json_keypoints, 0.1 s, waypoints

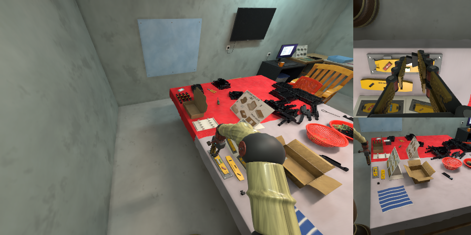R 645 251 134, -1 0 -100, 63 78 -1, 25. Base. Camera 52 240 974, 64 39 -66, 52 -85 0
{"arm": {"points": [646.1, 251.7, 254.1, 631.3, 233.7, 134.3, 659.4, 268.6, 133.9]}, "base": [0.0, 0.0, 0.000]}

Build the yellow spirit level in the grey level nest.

{"arm": {"points": [646.3, 253.2, 253.4, 634.7, 238.8, 133.6, 656.7, 266.5, 133.3]}, "base": [0.1, 0.1, 0.000]}
